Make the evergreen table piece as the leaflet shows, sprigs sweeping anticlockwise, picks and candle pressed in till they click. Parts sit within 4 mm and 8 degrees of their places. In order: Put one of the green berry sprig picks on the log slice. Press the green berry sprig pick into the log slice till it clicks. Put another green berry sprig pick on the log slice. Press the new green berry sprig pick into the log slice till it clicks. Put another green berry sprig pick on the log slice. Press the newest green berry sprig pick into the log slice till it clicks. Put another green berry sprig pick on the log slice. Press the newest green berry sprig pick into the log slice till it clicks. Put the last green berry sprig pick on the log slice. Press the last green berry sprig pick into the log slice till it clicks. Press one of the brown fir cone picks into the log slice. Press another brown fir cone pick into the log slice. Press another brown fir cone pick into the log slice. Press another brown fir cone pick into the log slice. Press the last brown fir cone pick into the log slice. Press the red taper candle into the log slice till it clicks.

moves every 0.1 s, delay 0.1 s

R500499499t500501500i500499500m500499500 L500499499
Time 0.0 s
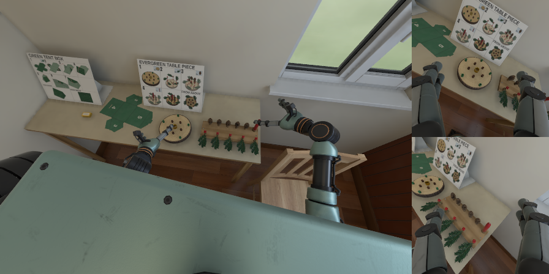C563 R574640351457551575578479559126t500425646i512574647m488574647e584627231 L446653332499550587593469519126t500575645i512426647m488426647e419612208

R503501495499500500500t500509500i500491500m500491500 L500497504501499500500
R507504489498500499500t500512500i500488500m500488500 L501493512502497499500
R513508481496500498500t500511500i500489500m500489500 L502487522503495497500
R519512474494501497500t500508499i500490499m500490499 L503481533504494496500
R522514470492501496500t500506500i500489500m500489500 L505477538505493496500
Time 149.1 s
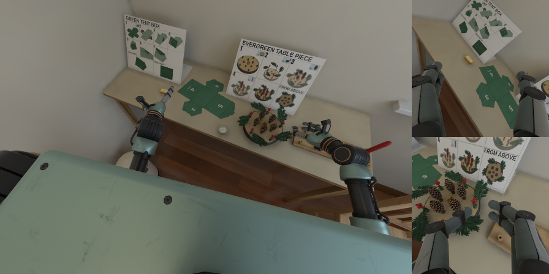C563 R613650337490558581599498514029t500476645i512522647m488522647e605616212 L450632364488538592583453531126t500575645i512426647m488426647e435628235

R536498488501519500500
R534499489501518500500
R533499490501518500500
R534499489501519500500
R534499489501520500500
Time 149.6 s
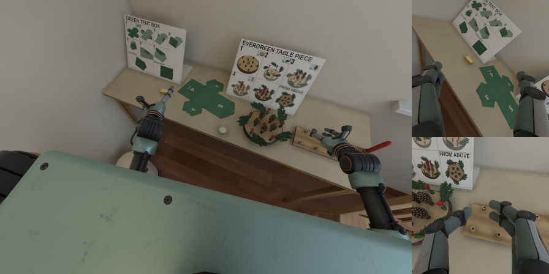C563 R634650331518556581598498480030t500476646i512523647m488523647e612610206 L450632364487538592583453531126t500575645i512426647m488426647e436628235

R533499490501519500500
R533499490501519500500
R534498490501519500500
R534498490501519500500
R535499489501519500500
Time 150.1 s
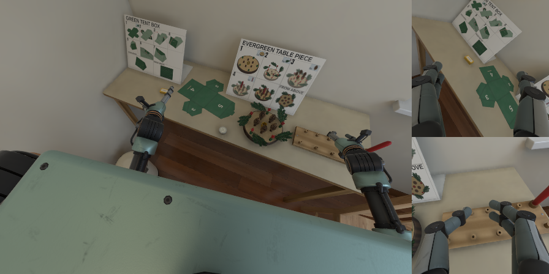C563 R653650326545555570585499447030t500476646i512523647m488523647e614609206 L450632364487538592583453531126t500575645i512426647m488426647e436628236

R535499489501519500500
R538498489500519499500
R541499488500519499500
R542499488501518500500
R541499488501517500500
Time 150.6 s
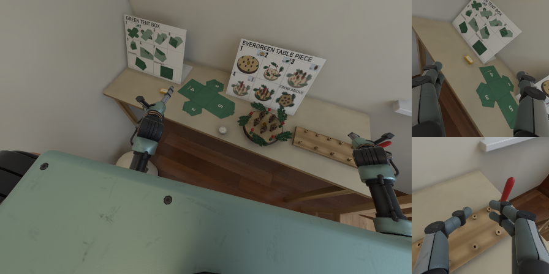C563 R675650319567554551561500421030t500476646i512523647m488523647e615609213 L450632364487538592583453531126t500575645i512426647m488426647e436628235

R539498489500514499500
R533501492500510499500
R527503496500506499500
R520506501
R515508503
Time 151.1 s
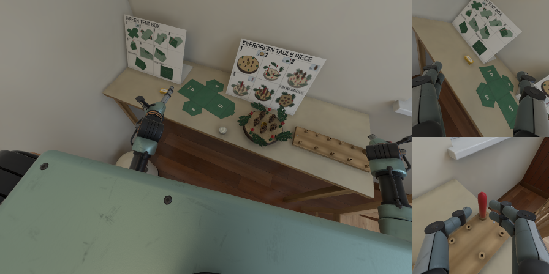C563 R695651316576554537544500410030t500476646i512523647m488523647e617608221 L450632363487538592583453531126t500575645i512426647m488426647e435628235

R507505502
hold
hold
R499498499
hold
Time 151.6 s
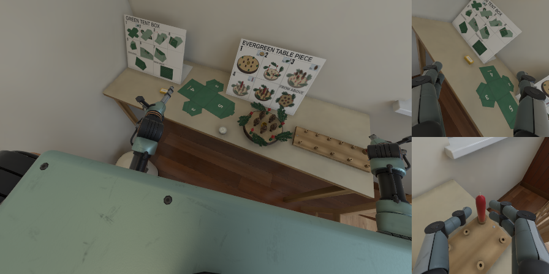C563 R698654317576554538545500410030t500476646i512523647m488523647e616609225 L450632363487538592583453531126t500575645i512426647m488426647e435628235

R502501501
R506507503
R509510505
R509510505
R506507503
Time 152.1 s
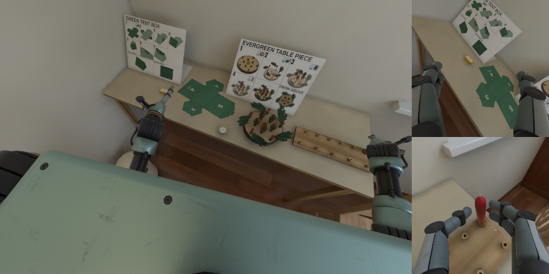C563 R701657318576554538545500411030t500476646i512523647m488523647e615609229 L450632363487538592583453531126t500575645i512426647m488426647e435628235

hold
R499499499
Rt500504500i500496500m500496500
Rt500505500i500495500m500495500
Rt500505500i500495500m500495500
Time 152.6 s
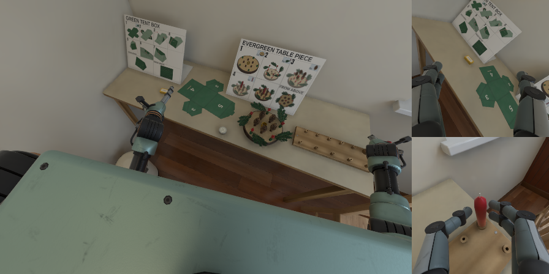C563 R702659319576554538545500411026t500478646i512521647m488521647e615609232 L450632363487538592583453531126t500575645i512426647m488426647e435628235

Rt500505500i500495500m500495500
Rt500505500i500495500m500495500
Rt500505500i500495500m500495500
Rt500501500i500498500m500499500
Rt500507497i500495498m500495498
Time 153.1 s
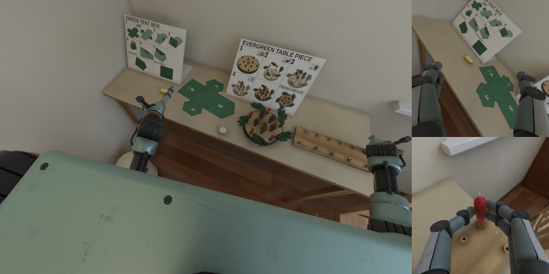C563 R702659319576554538545500410016t500483646i512516647m488516647e615609232 L450632363487538592583453531126t500575645i512426647m488426647e435628235

Rt500515493i500489495m500490495
Rt500520490i500485493m500485493
Rt500519491i500486494m500486494
Rm500487495
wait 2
R500497499
R501496499500501501500
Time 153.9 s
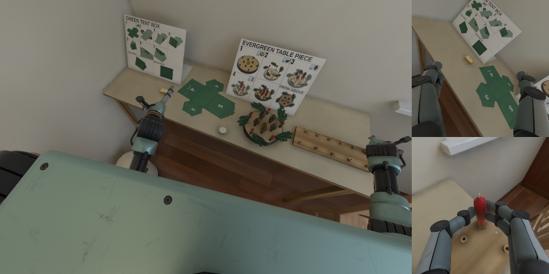C563 R702659319576554538545500410012t500485645i512515646m488514646e615609232 L450632363487538592583453531126t500575645i512426647m488426647e435628235

R500494500
R500493500500500501500
R499492499
R499491499
R499490499
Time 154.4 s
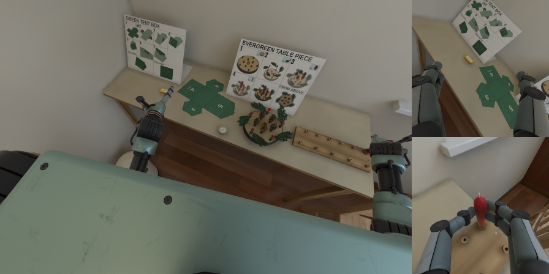C563 R703657319575555537544500410012t500485645i512515646m488514646e616608232 L450632363487538592583453531126t500575645i512426647m488426647e435628235

R499488499
R498483499
R498477500
R494473502
R488473505501499500500
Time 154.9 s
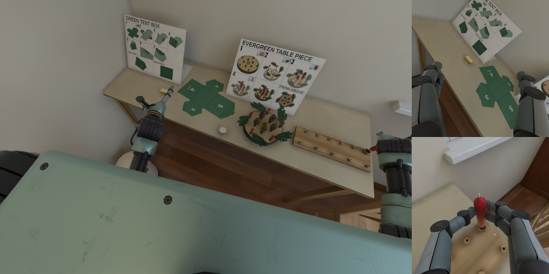C563 R702649319575555537544500410012t500485645i512515646m488514646e618606229 L450632363487538592583453531126t500575645i512426647m488426647e435628235

R481480509500496500500
R472488513500494500500
R463494518500491500500
R456497522500488500500
R453498523500486499500
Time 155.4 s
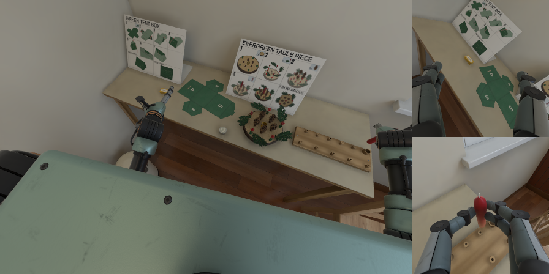C563 R690641325571555544552501415012t500485645i512515646m488514646e618607226 L450632363487538592583453531126t500575645i512426647m488426647e435628235

R452499523501485500500
R454498522501485500500
R453499521500484500500
R452499519500483500500
R451498518500482500500
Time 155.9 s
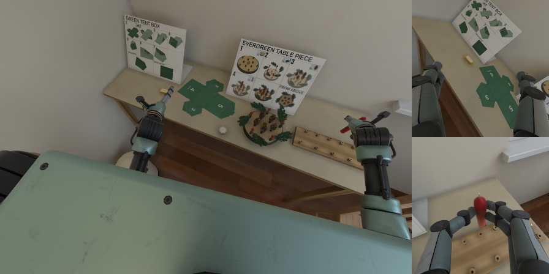C563 R664641338557555562573500432012t500485645i512515646m488514646e610614226 L450632363487538592583453531126t500575645i512426647m488426647e436628235

R451498516500482500500
R451499514500482500500
R450499513500482500500
R449499511500482501500
R449499508500482501500
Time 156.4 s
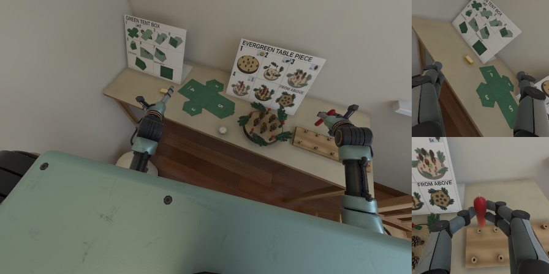C563 R637640348533555577592500460012t500485645i512515646m488514646e602619226 L450632363487538592583453531126t500575645i512426647m488426647e436628235

R449499506501483500500
R448498505501483500500
R449498505500484500500
R448499505500485500500
R450499505500487500500
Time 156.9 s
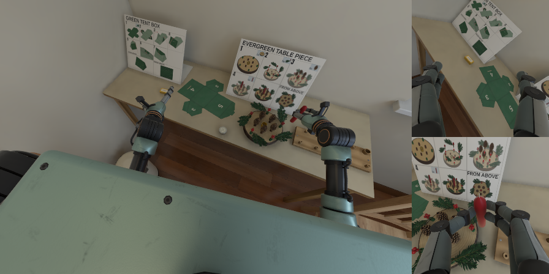C563 R608640352507554584600500491012t500485645i512515646m488514646e590625227 L450632363487538592583453531126t500575645i512426647m488426647e436628235

R454499504500489500500
R460500503500491501500
R470506502500494501500
R479512501500497500500
R488517500
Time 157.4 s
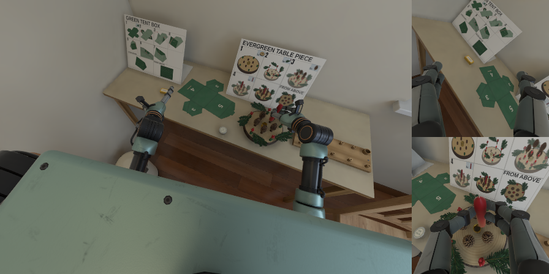C563 R584642354491554584600501510012t500485645i512515646m488514646e573629230 L450632363487538592583453531126t500575645i512426647m488426647e436628235

R495517499
R499511499
hold
hold
hold
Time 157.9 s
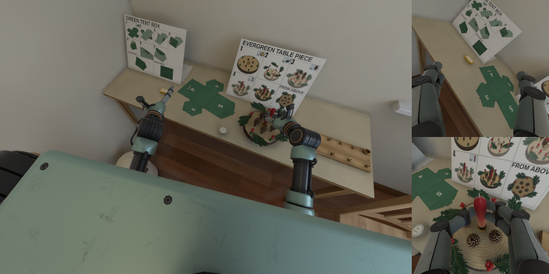C563 R581648355491554583599500511012t500485645i512515646m488514646e569629229 L450632363487538592583453531126t500575645i512426647m488426647e436628235

R500502499499500500500
R500505499498500500500
R500507499
R500507499
R500507499
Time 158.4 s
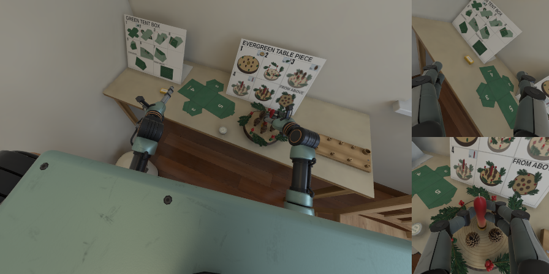C563 R581651355491556582599501511012t500485645i512515646m488514646e569629230 L450632363487538592583453531126t500575645i512426647m488426647e436628235

R500506499
R500504498
hold
R500499499
Ri500485494m500488496
Rt500522489i500482492m500485494
R499501499t500531481i500475487m500477489
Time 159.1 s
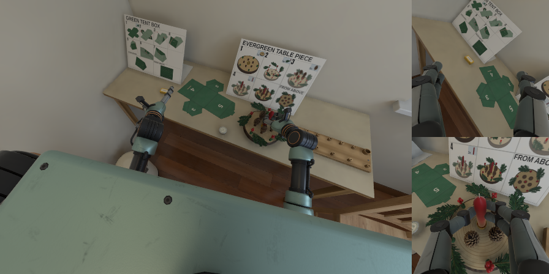C563 R581654354491556582599501511012t500485645i512514646m488514646e569629229 L450632363487538592583453531126t500575645i512426647m488426647e436628235

R499504499t500532481i500474487m500476489
R500506499t500532481
R500506499i500473487m500476489
R500507499i500473486
R500509499
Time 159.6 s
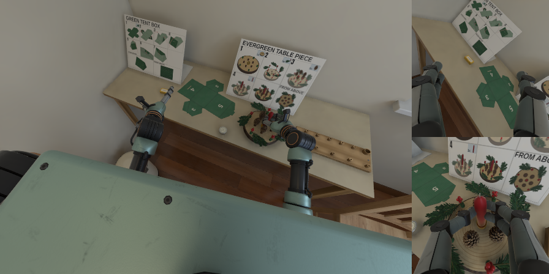C563 R581656355491556583599500511011t500486644i512514646m488514646e568629229 L450632364488538592583453531126t500575645i512426647m488426647e436628235

R500512499
R500515499
Ri500474487m500475488
R500514498497500501500
hold
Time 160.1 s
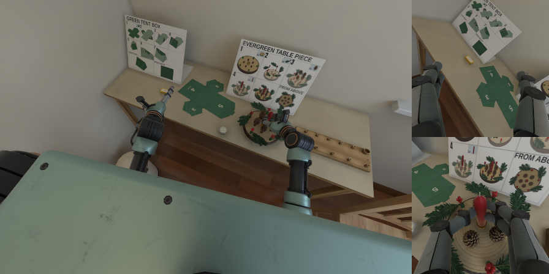C563 R582656356491554584599500511011t500486644i512514646m488514645e569630230 L450632364488538592583453531126t500575645i512426647m488426647e436628237

hold
hold
R500506499
R500499499t500525487i500480491m500481492
R500498499t500509497i500493498m500493498
R500498499t500499500i500501500m500501500
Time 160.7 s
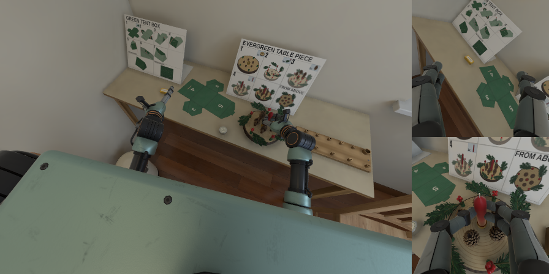C563 R581656355491556582599501511011t500486644i512514646m488514646e568629229 L450632364488538592583453531126t500575645i512426647m488426647e436628235

R500498499t500498500i500502500m500502500
Rt500497500i500503500m500503500
Rt500497500i500504500m500504500
Rt500494500i500506500m500506500
hold
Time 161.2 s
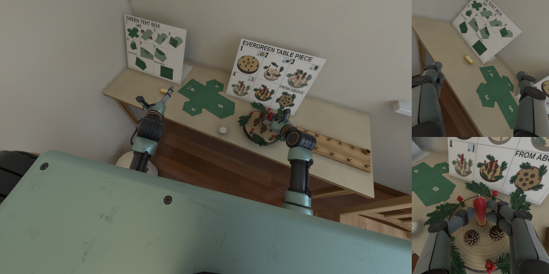C563 R581656355491556582599501511020t500481645i512519647m488518646e569629229 L450632363488538592583453531126t500575645i512426647m488426647e436628235

Rt500496500
hold
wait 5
R500500499
hold
hold
